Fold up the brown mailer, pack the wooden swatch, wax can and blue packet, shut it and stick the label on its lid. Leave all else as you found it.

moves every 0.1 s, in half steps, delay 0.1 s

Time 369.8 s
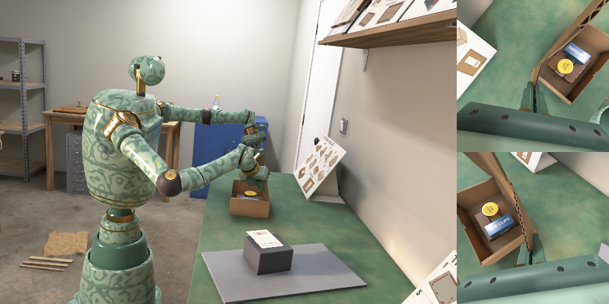C514 R545624595553572545578480441003e459606532 L547616672540587470417520447003e476579740

R483502518513552499500 L483502487487446501500
R486502519513552499500 L485502486487446501500
R488502520513552499500 L486502484487446503500
R490502522513554499500 L489502480487446503500
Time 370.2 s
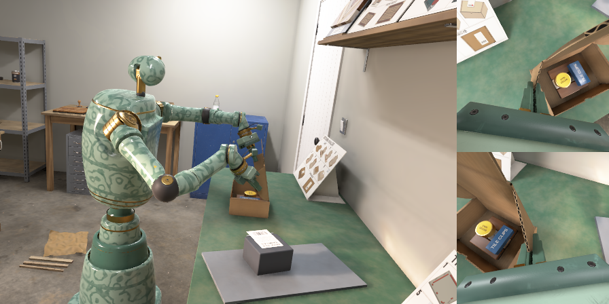C514 R542625599568568528549487414003e457611534 L544616669550584480446513417003e477577739

R492500523513554499500 L491502479487446501500
R494500523513554497500 L491502479487448501500
R496498524513552497500 L493502479487450501500
R496498522511546497500 L495502480488454499500
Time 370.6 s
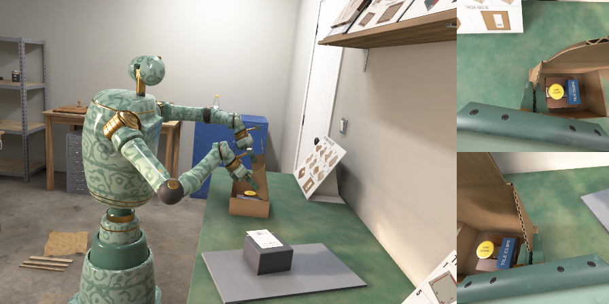C514 R541625603575566506510497401003e461617546 L542616665555583493483504402002e480575733

R497500520508536492500 L494506484489462495500
R492508514505522481500 L484514489492476483500
R485516508503512468500 L474522495496488470500
R482520505501502461500e465522469 L469528498498498462500
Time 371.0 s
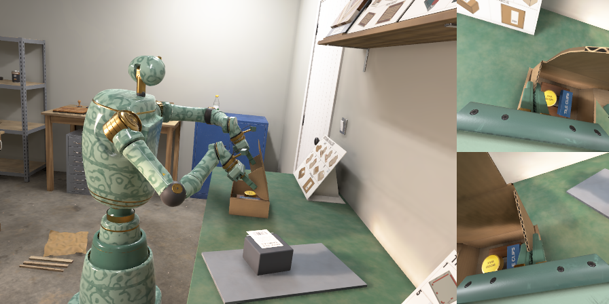C514 R539628606583555493490503401003e458624552 L540619663566575500503498400003e481577731

R482522503497496460500e465514463 L471534500499502458500
R485526502495494459500e463514467 L473538501501504459500
R487524503496494462500e468514474 L477536502502504461500
R491516504497494474500e481508484 L484524500503504476500
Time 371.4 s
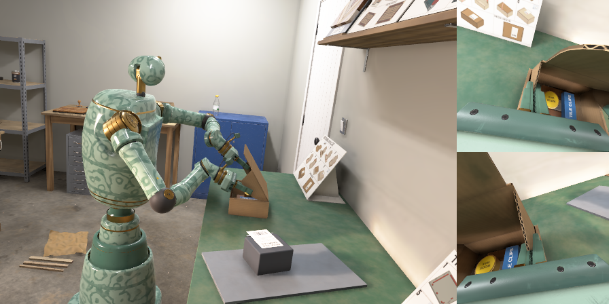C514 R536633605596529494492503400003e451627545 L534626663585552498500497400003e478588735

Re493500494
R499498504
hold
R499498504501498498490 L501502498502500501528
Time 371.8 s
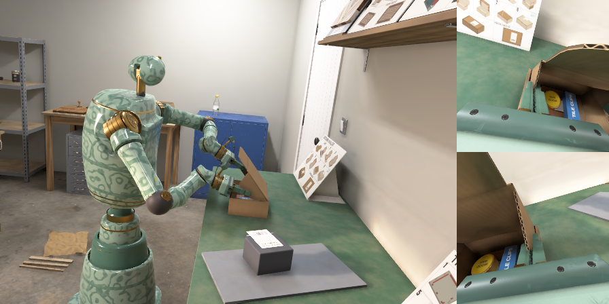C514 R536634605597525494493502400003e450627545 L533627663587548498499497400002e477589735

hold
hold
hold
L498498501
L481490501
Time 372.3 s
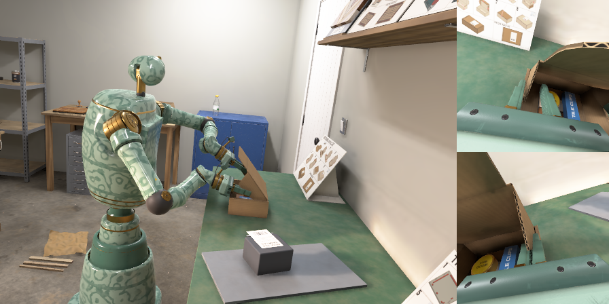C514 R536634606597525495494503400002e450627545 L533627663587549498500497400030e477590735

L466480503e498494506
L458474503e498492506
L460474508504504501500
L477472537517518507500
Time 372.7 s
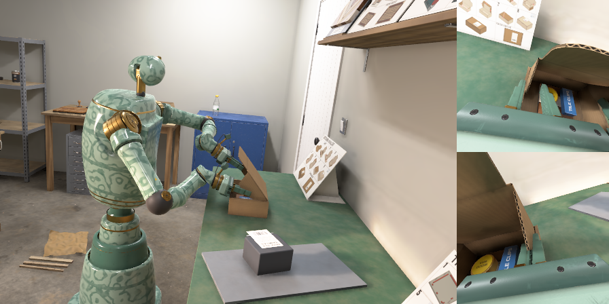C514 R536634606597525495494502400002e450627545 L526623663587549498499498400030e476588737

L494466567532534513500
L508456569539544517500
L518446548541546518500
L529432523541546518500
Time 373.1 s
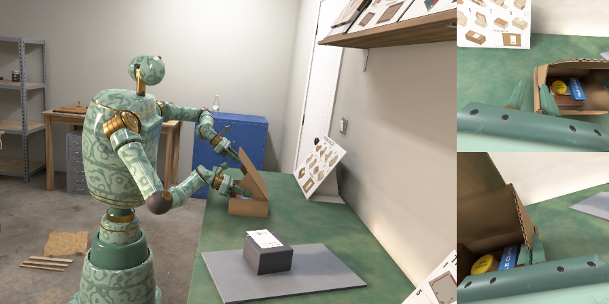C514 R536634606597525495494502400002e450627544 L525615675580559489473518405030e467574753

L536424506543544518500
L538422498543544518500
L537422494541546518529
L531422486541546518500
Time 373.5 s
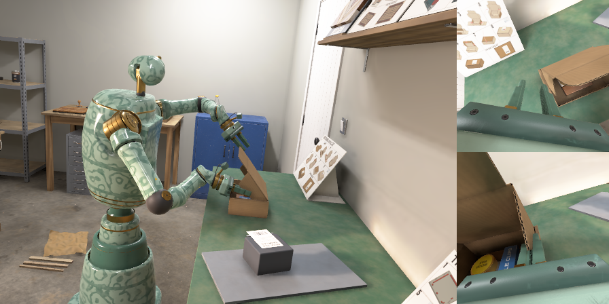C514 R536634606597525495494502400002e450627545 L533599677567573485442538428030e468560750

L522426473541546518500
L510436449537542516500
L499448427535538516500
L491466412533536515500
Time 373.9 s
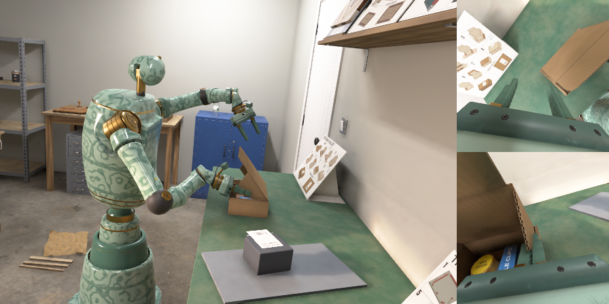C514 R536634606597525495494502400002e450627545 L537584669551585487418544463059e475548735

L489486406531536515500
L491510406530536512500
L491528412528532510500
L493554428517518507500
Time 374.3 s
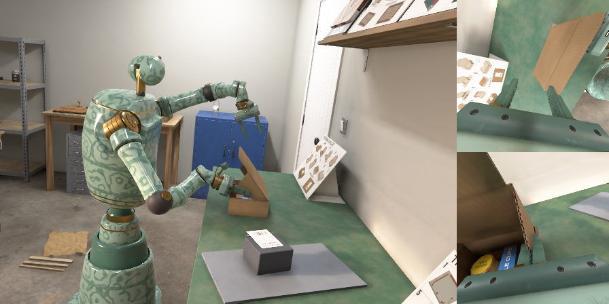C514 R536634606597525495494502400002e450627545 L536583649539592496408539496059e482544711

L495572449
L492566475499500502500
L487550494499500504500
L483538502500500508500
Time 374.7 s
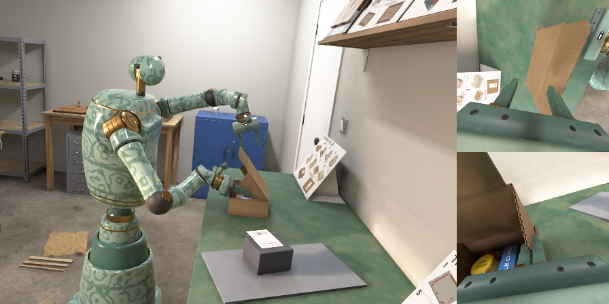C514 R536634606597525495494502400002e450627545 L535596640536593499407536503059e484550705

L479536502499500510500
R498496499500500500500 L481544501501500513500
L487552501500500515500
L491556502500500515500
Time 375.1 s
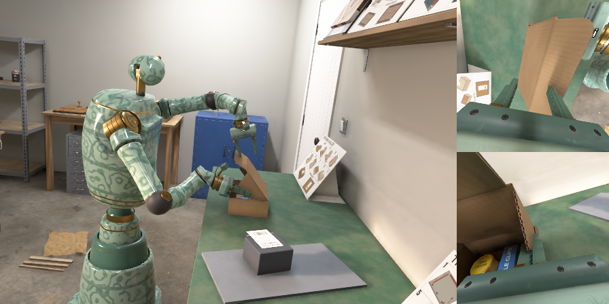C514 R536634606597524495494502400002e450627544 L531604640528596499404528503059e485554705

R499496502 L494558500501500513500
L500552500501500513500
L511548499501500513500
L523546500501500511500
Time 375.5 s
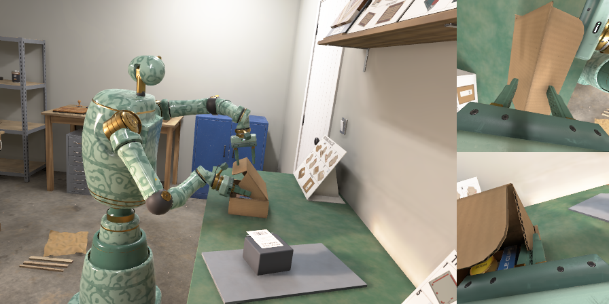C514 R536634606597523495494502400002e450627544 L530613640517599499402517504060e487560703

L537552500500498506475
L541548501501496496500
R504502501500500500500 L504502501500500500500
L501502498500500500509
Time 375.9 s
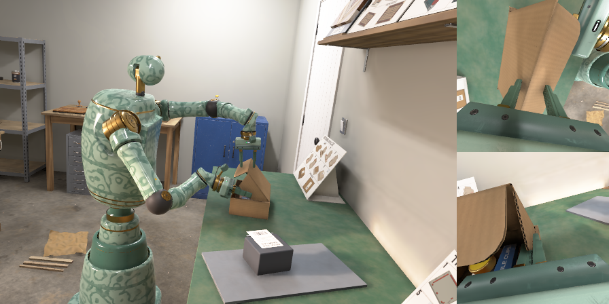C514 R537635605597522492491500400003e450627545 L532615640510600500401510505044e487561699

hold
hold
R498502499
R498502499501500502510
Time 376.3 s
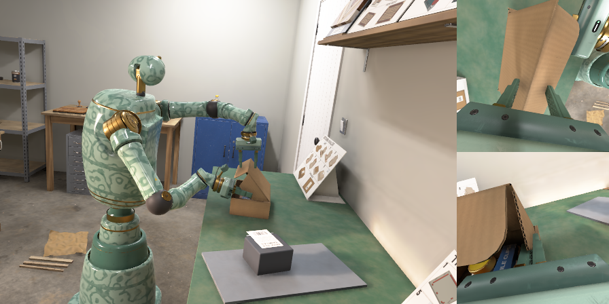C514 R537635605598521492492500400002e450627545 L533616640509600500401509505054e487562699

hold
hold
R500500500500500500500
hold
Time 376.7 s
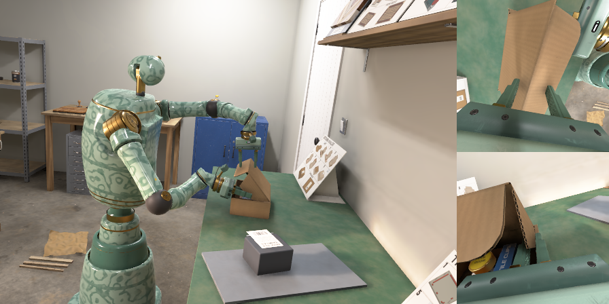C514 R537635605597521493492500400012e450627545 L532615640509600499401509505054e487561699

R496498501
R489496501500502500500
R487494503500504500500
R486494504500504500500
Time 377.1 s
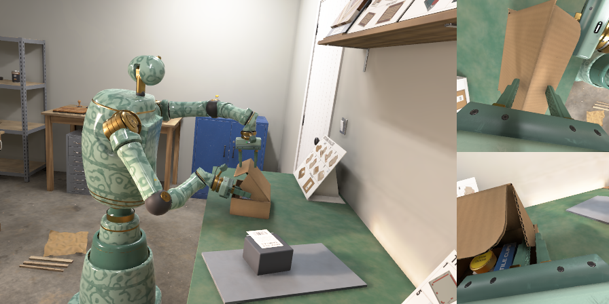C514 R535635605597521491491500400012e449628546 L532615640509600499401509505054e487561699

R491494504
R495498503
hold
R500500500500500500488
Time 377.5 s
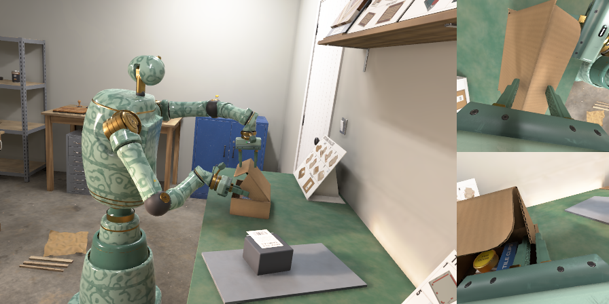C514 R534634606597521490490500400012e448629546 L532615640509600499401509505054e487561699

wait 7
R499500502
hold
hold
L505512504498504493506
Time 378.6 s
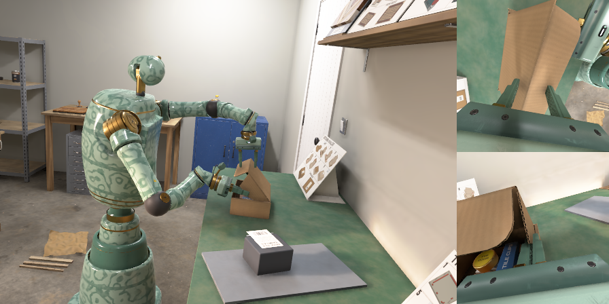C514 R534634605597521490490500401002e448629547 L532615640509600500401509505054e487561699

L510522507497508487500
L515524506498508491500
L516522502501504498500
L518520501501500502500
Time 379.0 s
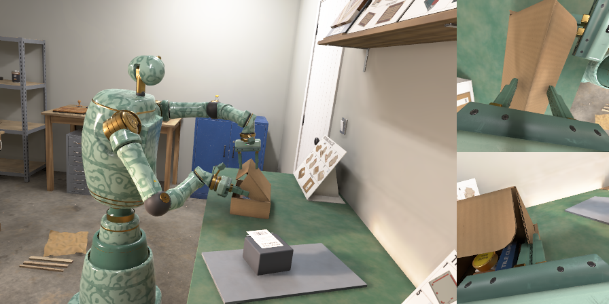C514 R534634606597521490490500400002e448629547 L534618640514599497402514510060e487564701

L521518500501500502475
R500500500 L521512500500500494500
L519506499499500487500
L508504500
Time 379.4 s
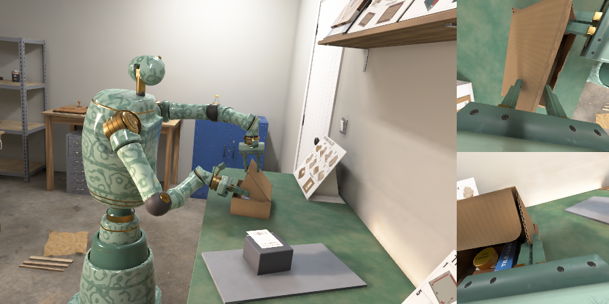C514 R534634606597521490490499401002e448629547 L539621640516599498402516510036e488566700

L506504502499498496500
hold
hold
L502502501
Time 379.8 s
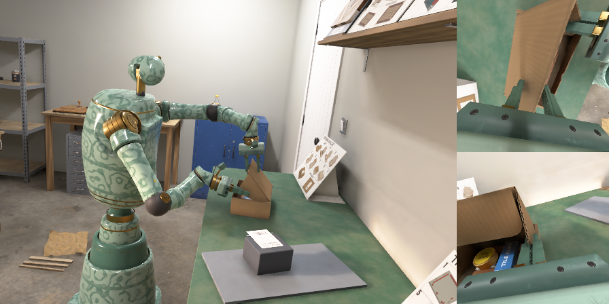C514 R534634605597522489489499401002e449629547 L539621640518598497402519510036e488566700

hold
hold
R498498501502500499528
hold
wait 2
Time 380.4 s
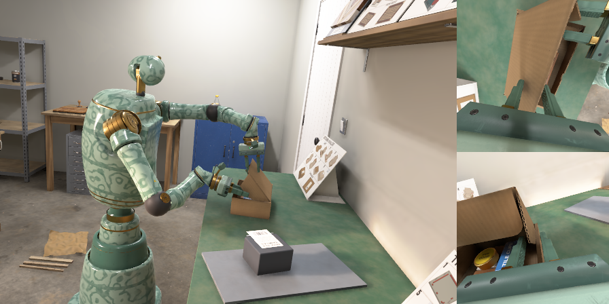C514 R534634606597521489489500401030e448630547 L539621640519598497402519510036e488566700

R487498501
R462492504e485506494
R445486505e479512494
R438486506e474516497
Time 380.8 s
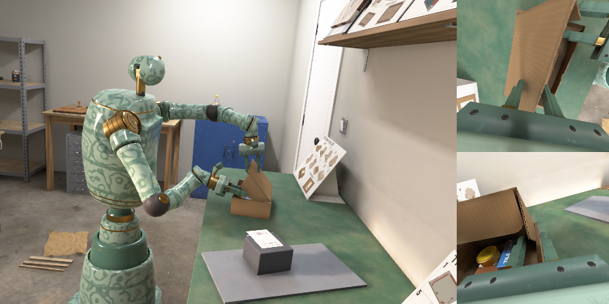C514 R528633606597521490490500401030e446631546 L539621640519598497402519510036e488566700

R438486506
R438486506
R449488490500510500500 L498508501500500494500
R467494462500526500500 L489520503499500481500
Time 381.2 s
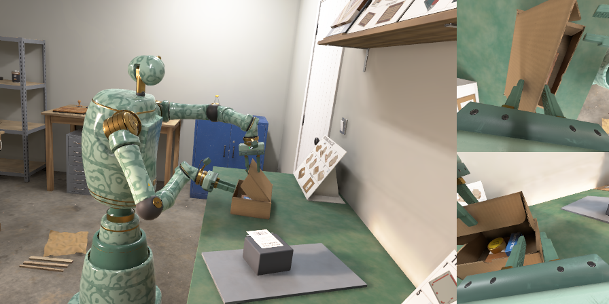C514 R515630607597521489489500401030e439636547 L539621640519598497402519510036e488566701

R481500443500536500500e471524523 L482530503498500470500
R483500435498540499500e474522526 L482534503496498468500
R495500430491530516517e484514514 L482534503496498470500
R515502425482510543500e501498496 L484534504496500470500
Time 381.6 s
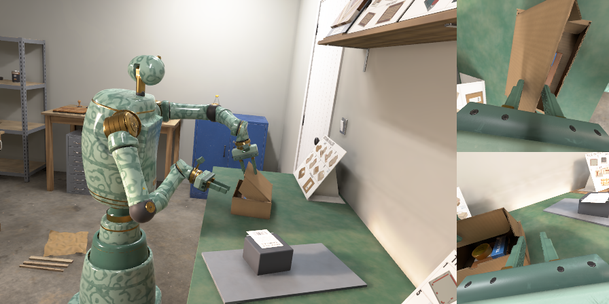C514 R511630595591522466465499406035e433640551 L536626640540592496409540509037e487569709

R530500421476494564500e520486489 L487536503496500468500
R532498422474490570500e531486500 L489536501496500470500
R530496423474488572500e540490521 L485532502498500493514
R528496421474488572500e547492540 L480522505504500532500
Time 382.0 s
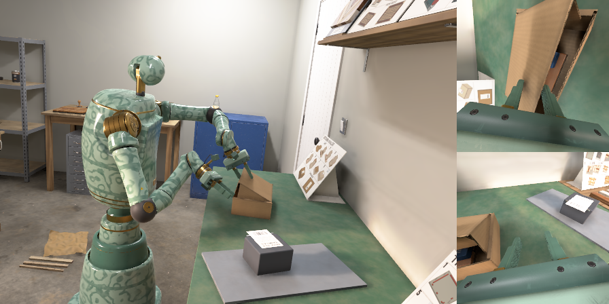C514 R517630578575554462476468408047e439637550 L533633641559581494420559508037e487573712

R526494420476488572500e554492561 L474514503505500555531
R524492420474490572500e560490589 L471512500505500555500
R526490420474490570500 L471522500505500543504
R524490422474490572500 L479528502502500530500
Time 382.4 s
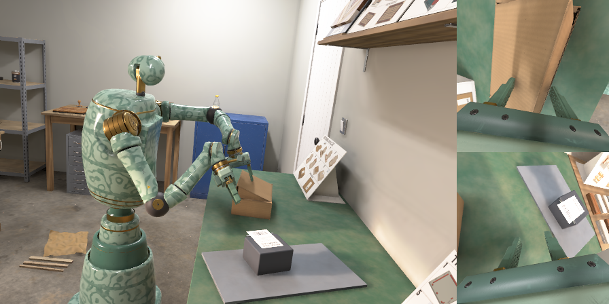C514 R523628561544577455507446416047e452634568 L528636641529596497405529509075e487572708

R514494444480490557500 L485528502501500519500
R505494474488494528500 L491526502501500511500
L494524500502500507500
L496518499
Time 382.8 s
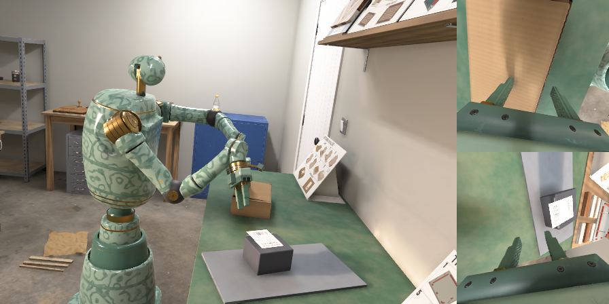C514 R526627550521583448530444423047e459629578 L526642641517599498402517510075e487575707

L500490508
L502448523
L507422548499500504460
R498498501 L510428575501502511460
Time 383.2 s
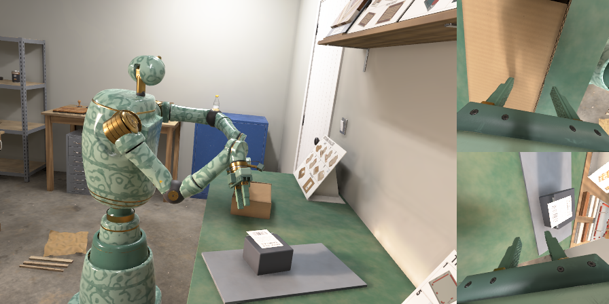C514 R526627550521582447529443423047e459629577 L526636645516599498402516510075e487570711

L514444593502504515460
L516452600502502515484
L515454602503502513500
L515452604503502511500
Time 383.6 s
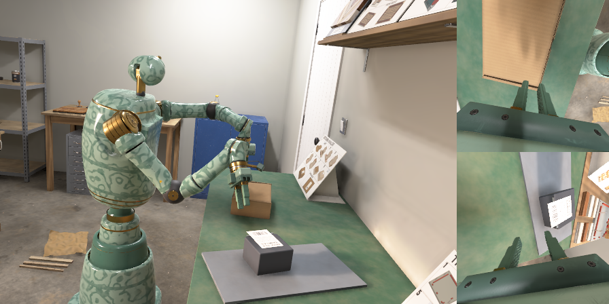C514 R526627551521582447529443423047e459629577 L529624664506600499401506511019e483565725

L511464580502502509500
L504482538
L500496508501500502500
L500498500
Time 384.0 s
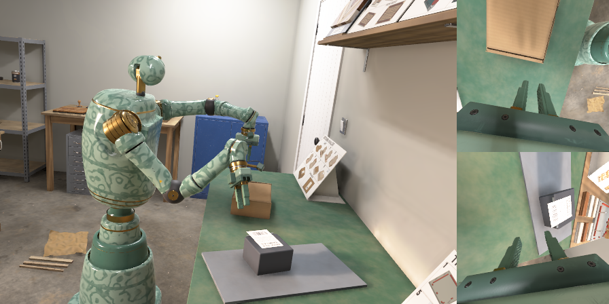C514 R526627551521582447529443423047e459629577 L531618677501600499401501513019e481563730

hold
hold
hold
hold
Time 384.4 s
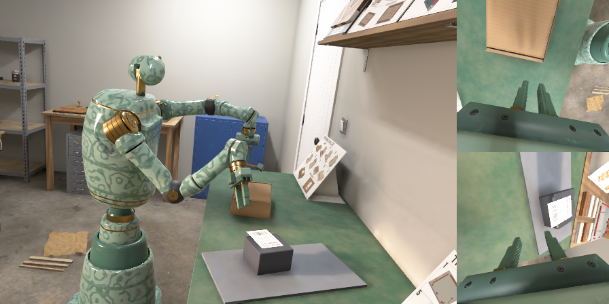C514 R526627551521582447529443423047e459629577 L531618677500600499401500512019e481563730

L498502499
hold
hold
hold
B501496501
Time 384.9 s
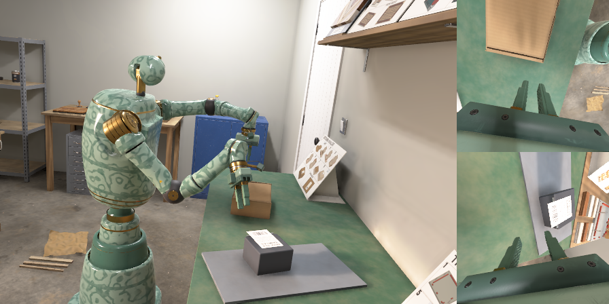C514 R526627551521582447529443423047e459629577 L531619677500600499401500512019e481563730

B505485503
B511470505
B516458507
L503500490 B518453507
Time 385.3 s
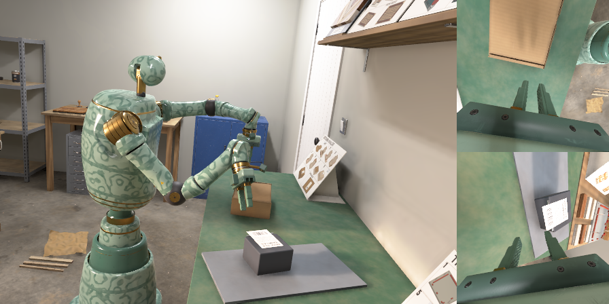C514 R530627541522582447530443424047e463629567 L534619668500600499401500511019e483563720

B517456507
B513466506
B507480504
hold
